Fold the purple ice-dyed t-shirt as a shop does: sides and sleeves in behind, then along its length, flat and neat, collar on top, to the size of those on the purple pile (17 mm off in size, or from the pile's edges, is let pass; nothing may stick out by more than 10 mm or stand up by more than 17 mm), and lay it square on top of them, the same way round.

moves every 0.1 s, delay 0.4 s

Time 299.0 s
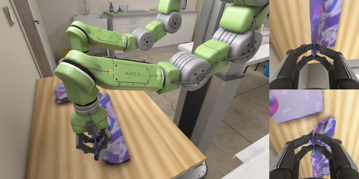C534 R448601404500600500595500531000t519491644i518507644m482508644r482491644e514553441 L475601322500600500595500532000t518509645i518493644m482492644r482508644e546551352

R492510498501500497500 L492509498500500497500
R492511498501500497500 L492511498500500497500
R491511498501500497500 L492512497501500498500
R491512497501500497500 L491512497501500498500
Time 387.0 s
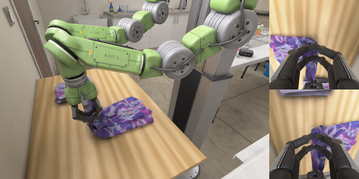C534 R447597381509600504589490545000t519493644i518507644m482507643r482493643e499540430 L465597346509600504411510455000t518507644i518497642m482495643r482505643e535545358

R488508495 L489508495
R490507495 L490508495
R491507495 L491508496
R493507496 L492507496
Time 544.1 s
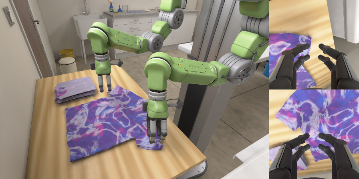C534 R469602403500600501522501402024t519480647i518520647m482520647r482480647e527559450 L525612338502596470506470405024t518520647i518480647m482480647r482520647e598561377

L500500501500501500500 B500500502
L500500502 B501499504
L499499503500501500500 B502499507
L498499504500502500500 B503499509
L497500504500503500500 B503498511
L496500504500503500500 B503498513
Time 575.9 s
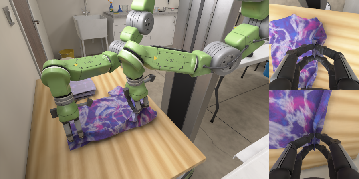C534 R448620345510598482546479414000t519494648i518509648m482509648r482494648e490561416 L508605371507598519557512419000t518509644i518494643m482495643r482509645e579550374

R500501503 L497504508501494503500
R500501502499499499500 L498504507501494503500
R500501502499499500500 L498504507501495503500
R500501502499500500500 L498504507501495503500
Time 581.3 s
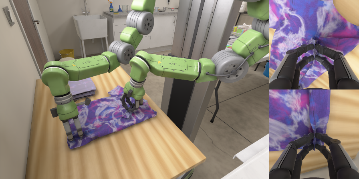C534 R446623348514596477549473417000t519494647i518509648m482509648r482494648e490563420 L500620389481597512584523451000t518509644i518493643m482495643r482509645e589557373

hold
R501500500 L501500500
hold
hold
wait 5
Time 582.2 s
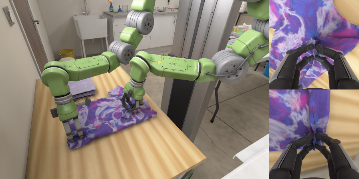C534 R446623348514596477549473417000t519494647i518509648m482509648r482494648e490563420 L500621389481597512584523451000t518509644i518494643m482495643r482508645e589557373

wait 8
L501500501
R500499501
R500499502
R500500502 L501500501500499500500
R500500502 L500501501
R500500502 L500501501
R500500502 L500501501
R500500502 L501501501499500500500
L501501501
R500499502t500529481i500458470m500458470r500540470
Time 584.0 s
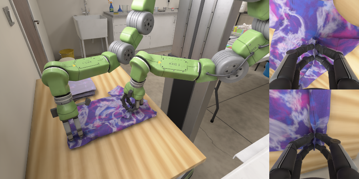C534 R446623348514596477549473417000t519494647i518509648m482509648r482494648e490563420 L500621389481597512584522451000t518509644i518494643m482495643r482508645e589557373

Rt500521487i500467480m500467480r500531480 L500501501
Rt500510495i500483492m500483492r500515492 L500501501500499500500
Rt500495499i500502498m500502498r500495498 L500501501
R501499500t500499499i500498499m500499499r500499499 L500501501499499500500
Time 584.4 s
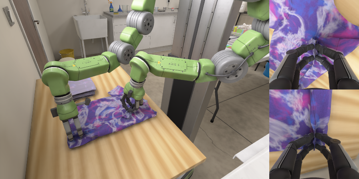C534 R446624349514596477549473417000t519494647i518509648m482509648r482494648e490563420 L500621389481598511584522451000t518509644i518494643m482495643r482508645e588557373

R501499499t500493499i500504499m500505499r500493499
Rt500496500i500503500m500504500r500496500 L501501501
Rt500492500i500508500m500508500r500492500
R501499500t500498500i500503500m500503500r500497500
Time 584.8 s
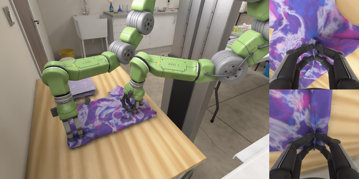C534 R446624349514596477549473417000t519493647i518509648m482508648r482492647e490563420 L500622389481598511585522452000t518509644i518494643m482495643r482508645e588557373

Rt500494500i500507500m500507500r500493500 L500500501
Rt500492500i500508500m500508500r500492500
R501499501i500508500
L501500501
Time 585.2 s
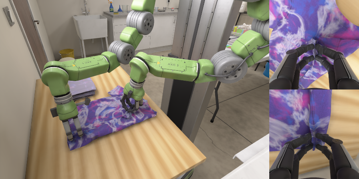C534 R446624349514596476549473417010t519487646i518512647m482513647r482487646e490563420 L500622389481598510585521452000t518509644i518494643m482495643r482508645e588557373

Rt500499500
R501499500
hold
hold
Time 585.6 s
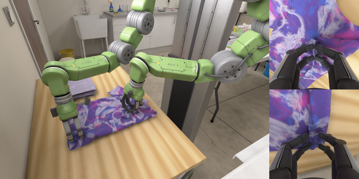C534 R446623349514596476549473417026t519478646i518520647m482521647r482479646e490563420 L500623390481598510585521452000t518509644i518494643m482495643r482508645e588557373

hold
R500497502
R500495502500499500500m500501500
R499493503501499501500
R499493505502499501500
R500492506502499501500
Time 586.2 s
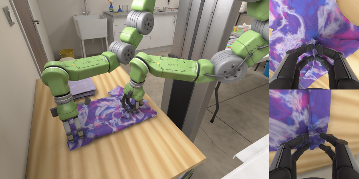C534 R446623349514596477549473417030t519477646i518523647m482523647r482477646e490563420 L500623390481598510585521452000t518509644i518494643m482495643r482508645e588557373

R500491507502499501500t500499500i500501500r500499500
R499490509
R498490511502499501500
R498489512502498501500
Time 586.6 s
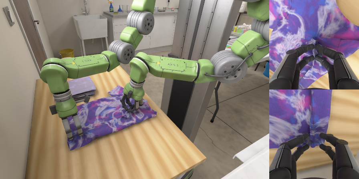C534 R445621350513597478550474417030t519477646i518523647m482524647r482477646e490562420 L500623390481598510585521452000t518509644i518494643m482495643r482508645e588557373

R498489514502498502500i500501500m500501500r500499500
R498487516502499502500
R499487518503499501500t500499500
R499487519503498501500
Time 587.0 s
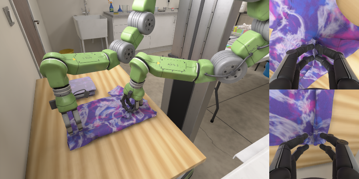C534 R444617354512597481552477418031t519476646i518524647m482524647r482476647e490562422 L500623390481598510585522452000t518509644i518494643m482495643r482508645e588557373

R499487520502498501500m500501500
R499487522502498502500
R499487524503499502500t500499500i500501500r500499500
R500488525503499501500
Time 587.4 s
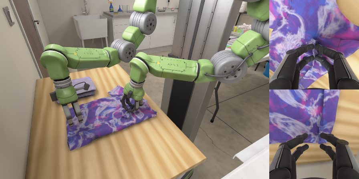C534 R443612361510598484554481418033t519476647i518524647m482524647r482475647e491562424 L500623390481598510585522452000t518509644i518494643m482495643r482508645e588557373

R500488525503498501500 Lm500528482
R501489526503498501500 Lt501483492i500522488m500521489r500475486
R502489526503498502500i500501500m500501500r500499500 Lt501496499i500505498m500503499r500493497
R502490527503499502500 Lt501507502i500491503m500489503r500507501
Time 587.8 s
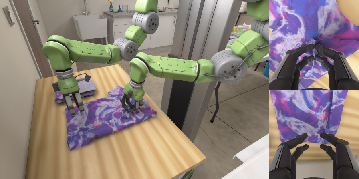C534 R442607370508599487556485419034t519475647i518525647m482525647r482475647e493562428 L500623390481598510585521452000t518509644i518494643m482495643r482508645e588557373

R503491526503499501500 L501498501i500490503m500488504r500507502
R504493526503498501500 Lt500513501i500484503m500482503r500514501
R505494525t500499500m500501500 L501498500t500504501i500494501m500493502r500506501
R506495525502499501500 L501498500t500506500i500493500m500493500r500507500
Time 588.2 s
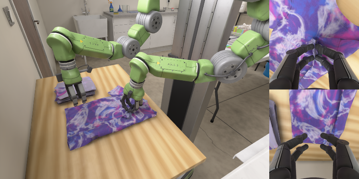C534 R442602381506599490559489420035t519474647i518526647m482526647r482474647e496561433 L500623390481598510585521452000t518510645i518493644m482495643r482509645e588557373

R507495524503499502500 L500497500t500502500i500497500m500498500r500503500
R507497523503498502500 L500496500t500507500i500493500m500494500r500507500
R508498521t500499500i500501500r500499500 L501496500t500502500i500497500m500498500r500503500
R508499519502499501500 L501496500t500506500i500494500m500494500r500506500
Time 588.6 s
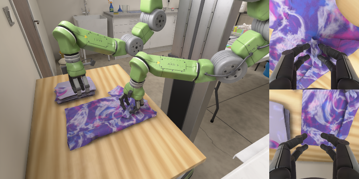C534 R444599391504600493561492421036t519474647i518526647m482526647r482474647e500560438 L500622390481598510585521452023t519519647i518481647m482480647r482519646e588557373

R508499518503499501500 L501497501t500502500i500498500m500497500r500502500
R508500517 L501497501t500506500i500494500m500494500r500506500
R509501515502499501500m500501500 L501497500
R508502513 L501496500
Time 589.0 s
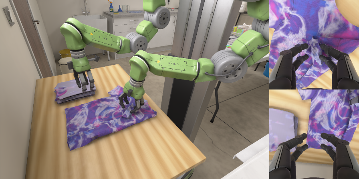C534 R446598401502600496562495422037t519473647i518526647m482527647r482473647e506559443 L500621390481598510585522452033t519524647i518476647m482476647r482524647e588557373

R507502511501499501500 L501497500
R505501507
hold
hold
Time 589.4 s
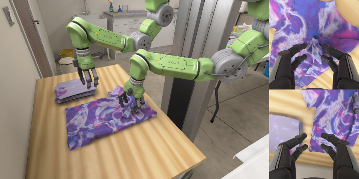C534 R449598408500600499564499423038t519473647i518527647m482527647r482473647e511559446 L500620390481598510585521452044t519530647i518470647m482471647r482530647e588556373

hold
hold
R500500501 L499498500499500500500
R500500502 L498496499
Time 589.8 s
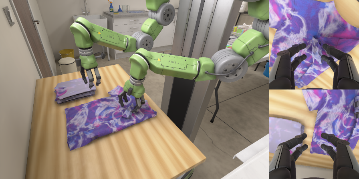C534 R451599410500600499564500423038t519473647i518527647m482528647r482473647e514559448 L500619390481598510585521452045t519530647i518469647m482470647r482530647e588556373

R500500503 L497495497
R500500503500499500500 L496496496
R499500504 L494496494499499501500
R499500504 L494495493m500499500
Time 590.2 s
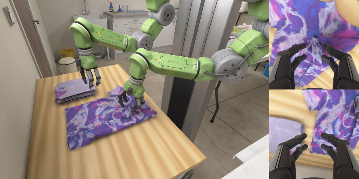C534 R450599410500600499564500423038t519473647i518527647m482528647r482473647e514559448 L499619390481598510585521452045t519530647i518469647m482470647r482530647e588556373

R499501504 L493495492
R499501504500499500500 L492495491499500501500
R499500505 L492496490
R499500505 L492496489499499501500
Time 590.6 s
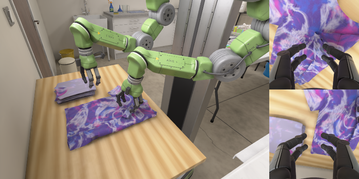C534 R450599411500600499565500424038t519473647i518527647m482528647r482473647e514559448 L497617387481598509585521452045t519530647i518469647m482470647r482530647e586556373

R499500505500499500500 L491497488499499501500
R499501505 L491498487498499501500t500501500i500499500r500501500
R499501505 L491499487
R499501505501499500500 L491500487499500501500
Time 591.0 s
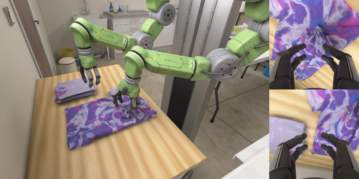C534 R449600413500600499565499424038t519473647i518527647m482528647r482473647e514559448 L494615383480598508585522452045t519530647i518469647m482469647r482530647e584556374

R499500505 L492502488499500501500
R499500505500499501500 L493503489
R499500505 L494504490499499501500
R499501506500499500500 L495505491499499501500m500499500
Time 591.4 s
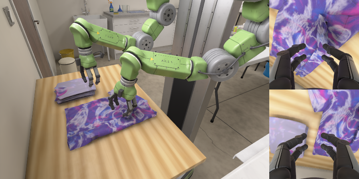C534 R448600415500600499566499425038t519473647i518527647m482528647r482473647e514559448 L490615378479598506585522453046t519531647i518469647m482469647r482531647e580556374

R499501505 L497506493498499501500
R499500505500499500500 L497507495
R499500505 L498508496499500501500
R499500505 L499508497
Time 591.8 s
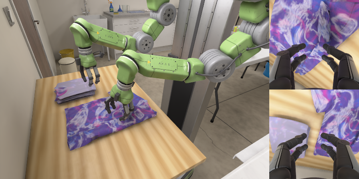C534 R447601417500600500567500426038t519473647i518527647m482528647r482473647e515559449 L486616373478597505586522453047t519531647i518469647m482469647r482531647e578557374

R500500504500499500500 L500508498499500501500
R500500503 L500507500
R500501503 L502504503
R500501504 L503501507
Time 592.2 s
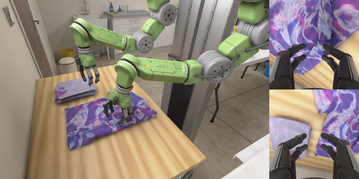C534 R447601419500600500568500427038t519473647i518527647m482528647r482473647e515559449 L485620371477597503586522453047t519531647i518469647m482468647r482531647e577558374

R500500504 L504499510
R500499503500499500500 L505499512
L505499514
L505500515
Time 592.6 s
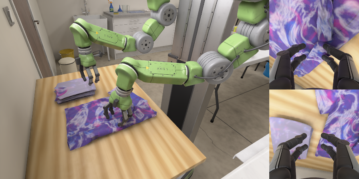C534 R446602420500600500569500427038t519473647i518527647m482528647r482473647e515559449 L485622371476597502585522453047t519531647i518469647m482468647r482531647e577559374

R501500500 L504500515
L504500515
L504500515
L504500515
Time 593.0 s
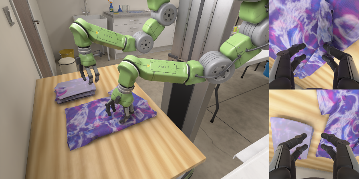C534 R446601421500600500569499428038t519473647i518527647m482528647r482473647e515559449 L486622376476597502585522453047t519531647i518469647m482468647r482531647e578559374

L503499515
L503499515
L503500516
L503500516
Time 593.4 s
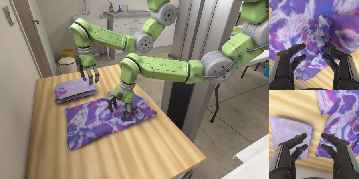C534 R446602421500600500569499428038t519473647i518527647m482528647r482473647e515559449 L488622383476597502585522453047t519531647i518469647m482468647r482531647e579558374

L503499515
L503499515
L502500515
L501500514
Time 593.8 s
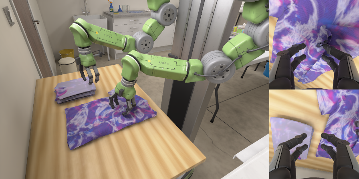C534 R446602421500600500569500428038t519473647i518527647m482528647r482473647e515559449 L489622389476597502585522453047t519531647i518469647m482468647r482531647e579558374

L501500513
L500499513
L499499512
L498500511
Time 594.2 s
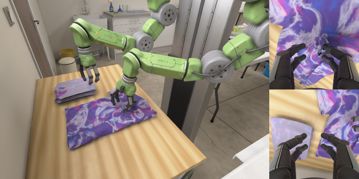C534 R446602421500600500569500428038t519473647i518527647m482528647r482473647e515559449 L489622395476597502585522453047t519531647i518469647m482468647r482531647e579558374

L498500510
L497499509
L497497508
L497496506
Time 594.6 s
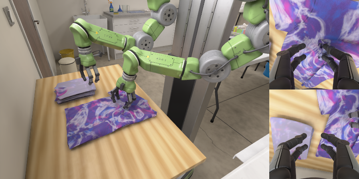C534 R446602421500600500569500428038t519473647i518527647m482528647r482473647e515559449 L489622400476597502585522453047t519531647i518469647m482468647r482531647e577558375

L497493504
L497491502
L497489501
L498488499
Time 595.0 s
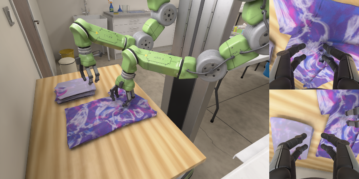C534 R446602421500600500569499428038t519473647i518527647m482528647r482473647e515559449 L487622404476597502585522453047t519531647i518469647m482468647r482531647e575558376

L498487498
L498488497
L498490496
L498492495
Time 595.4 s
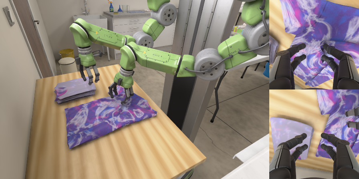C534 R446602421500600500569499428038t519473647i518527647m482528647r482473647e515559449 L485618405476597502585522453047t519531647i518469647m482468647r482531647e573557377

L499495497
hold
hold
hold
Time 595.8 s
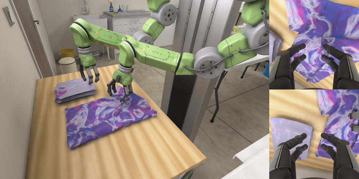C534 R446602421500600500569499428038t519473647i518527647m482528647r482473647e515559449 L484613403476597502585522453047t519531647i518469647m482468647r482531647e572556377

R501499499 L501500499500499501500 B500500499
R501499498 B500500498
R501499497500499501500 L501499498500499500500 B500500496
R501500495 L501499497500499500500 B500501494
R500500494500498500500 L502499496500498500500 B500501492
R500499493500498500500 L503500495500498500500 B500501490
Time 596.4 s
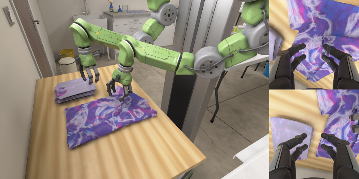C534 R446602421500600500569499428038t519473647i518527647m482528647r482473647e515559449 L484613402475597502586523453047t519531647i518469647m482468647r482531647e572555377

R501499491500497500500 L502500494500498500500 B500501488
R501500490500497500500 L502500494500497500500 B500501487
R500500489500497500500 L502499493500497500500 B500501486
R500499488500497500500 L503499492500497500500 B500502484
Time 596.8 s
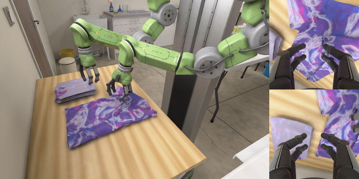C534 R446602421500600500569500428038t519473647i518527647m482528647r482473647e515559449 L484613402476597502586523454047t519531647i518469647m482468647r482531647e572555376

R501499487500497500500 L502499492500497500500 B500502482
R501499486500496500500 L503500491500496500500 B500502481
R500499485500496500500 L503500490500496500500 B500502480
R500499484499496500500 L503500490500496500500 B500502479
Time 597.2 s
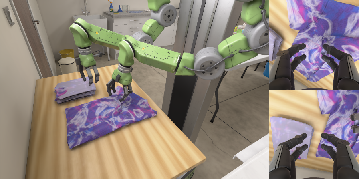C534 R445602421500600500569500428038t519473647i518527647m482528647r482473647e514559450 L484613402476597502586522454047t519531647i518469647m482468647r482531647e572555375

R501500484499496500500e497500498 L503499490500495500500e505504498 B500502478
R500499483500495500500e495496496 L503499489500495500500 B500502477
R500499483500495500500 L503500489499495500500 B500502476
R500498481500495501500 L503500489499495500500 B500502475
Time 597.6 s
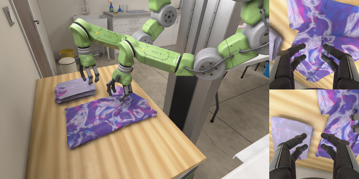C534 R446602421500600500569500428038t519473647i518527647m482528647r482473647e514559450 L484613402476597503586522453047t519531647i518469647m482468647r482531647e571555373

R501500482500495500500 L504500488500495500500 B500502475
R500499481499495500500 L503499488500495501500 B500503475
R500499481499495500500 L504500488500495501500 B500503475
R500499481500495500500 L504500488500495500500 B500502474
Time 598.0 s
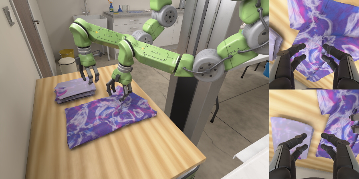C534 R446602421500600500569500428038t519473647i518527647m482528647r482473647e514558451 L484613403476597502586522454047t519531647i518469647m482468647r482531647e570555371

R500499481500495500500 L504499487500495500500 B500502474
R500500481499495501500 L503499488500495500500 B500502475
R500500482499495501500 L503499489500495500500 B500503475
R501499482500495500500 L503500488500495500500 B500502475
